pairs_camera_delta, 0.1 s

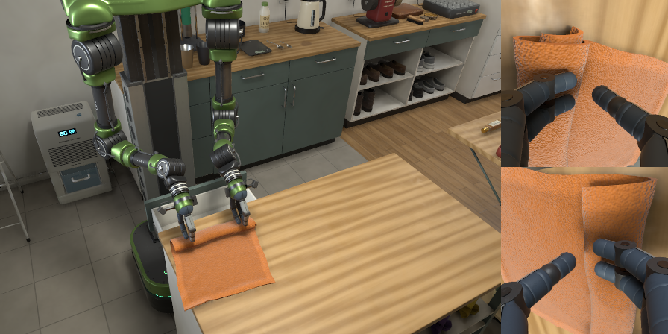R -202 231 1381, 16 95 28, -42 -19 89, 16, tips 0 -17 145, 12 16 146, -12 16 146. L -26 188 1441, 18 95 26, 42 17 -89, 14, tips 0 16 145, 12 -16 146, -12 -16 146. Base. Camera 1901, 2 -78 -62

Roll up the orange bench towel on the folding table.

R: position x=-2 y=-4 z=+2 rotation rx=+7.7 ry=-2.7 rz=+2.9 grip=-1 thumb thumb_x=+0 thumb_y=-1 thumb_z=+0 index index_x=+0 index_y=+1 index_z=+0 middle middle_x=+0 middle_y=+0 middle_z=+0 | L: position x=-4 y=-4 z=+1 rotation rx=+7.6 ry=-1.9 rz=+3.5 grip=-1 thumb thumb_x=+0 thumb_y=+1 thumb_z=-1 index index_x=+0 index_y=+0 index_z=+0 middle middle_x=+0 middle_y=-1 middle_z=+0 | base forward=+0 left=+0 turn_left=+0.0
